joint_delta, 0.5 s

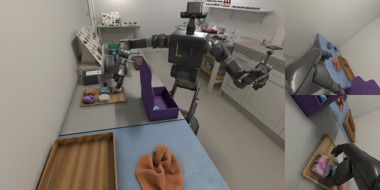R joints 78 65 -72 103 63 -55 -5, 568 -332 64, 26 -30 -92, 78 63 1, 77, tips 15 1 124, 24 92 125, 7 93 125, -10 40 66, -22 39 59. L joints -3 44 47 120 85 -53 68, 440 417 248, 60 -79 -6, -79 -61 2, 96, tips 15 12 123, 21 -106 124, 4 -106 125, -13 -107 122, -28 -104 102. Torso joints 232. Base. Camera 1331 270 590, -74 -39 -54, -47 88 1

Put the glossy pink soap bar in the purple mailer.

R493497498493490510498501i500501500m500501500r500500500l500500500 L500500500500500500499500 B500500500
